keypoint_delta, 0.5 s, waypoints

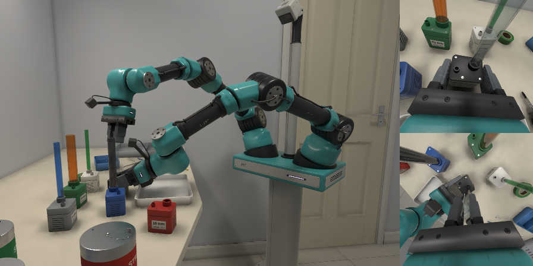R -269 130 778, -10 97 -23, -91 0 42, 15. L -255 263 767, -92 39 3, 3 -1 100, 60. Camera 1135, 0 14 99, 100 0 0

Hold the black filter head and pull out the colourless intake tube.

R501485500484500506512500494 L500502501501502486501501513
